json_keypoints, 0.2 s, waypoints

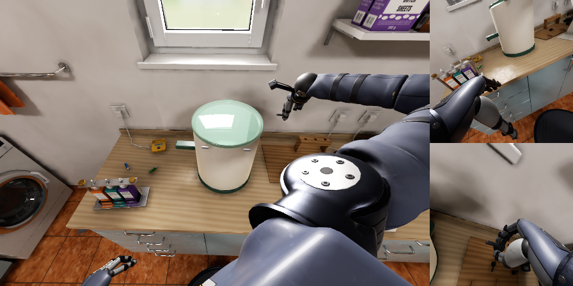R 312 -687 328, 0 1 -100, 41 -91 -1, 16, tips 15 31 124, 24 61 125, 7 62 125, -10 42 56, -22 42 50. L 303 120 145, -18 -29 -94, -66 74 -10, 96, tips 15 12 123, 21 -106 124, 4 -106 125, -13 -107 122, -28 -104 102. Base. Head -44 47. Camera 107 -55 778, 49 -47 -73, -69 -72 0
{"right": {"points": [312.0, -688.0, 448.2, 304.2, -670.4, 328.3, 319.2, -703.4, 328.0], "thumb": [15.2, 30.6, 123.6], "index": [23.6, 61.4, 124.6], "middle": [6.6, 62.3, 125.3], "ring": [-10.0, 42.4, 55.8], "little": [-21.9, 42.1, 50.5]}, "left": {"points": [324.4, 154.1, 258.0, 264.8, 162.6, 139.1, 341.8, 76.6, 151.0], "thumb": [15.0, 12.0, 123.1], "index": [21.1, -105.7, 124.2], "middle": [4.0, -106.2, 125.3], "ring": [-12.5, -106.9, 121.5], "little": [-28.1, -104.4, 102.2]}, "base": [0.0, 0.0, 0.000], "head": [-0.766, 0.821]}

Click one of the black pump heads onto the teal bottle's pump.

{"right": {"points": [344.1, -653.4, 493.7, 337.1, -642.7, 373.9, 348.7, -660.9, 373.5], "thumb": [16.5, 48.2, 118.0], "index": [22.4, 54.1, 122.2], "middle": [5.8, 52.6, 121.3], "ring": [-9.5, 41.2, 57.2], "little": [-21.5, 42.1, 50.3]}, "left": {"points": [324.7, 154.1, 258.2, 265.1, 162.6, 139.2, 342.1, 76.7, 151.1]}, "head": [-0.760, 0.821]}
